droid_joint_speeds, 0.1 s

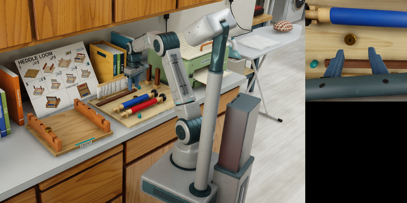R joints 24 31 -6 88 4 62 -27, 549 -256 84, 0 1 -100, 6 100 1, 44. Torso joints 496. Base. Camera -546 1293 1017, 47 -75 -47, -83 -55 5

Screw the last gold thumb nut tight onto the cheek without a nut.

[0.03, 0.01, 0.01, 0.00, 0.00, -0.01, -0.12, 0.60, 0.000, 0.000, 0.000, 0.00]
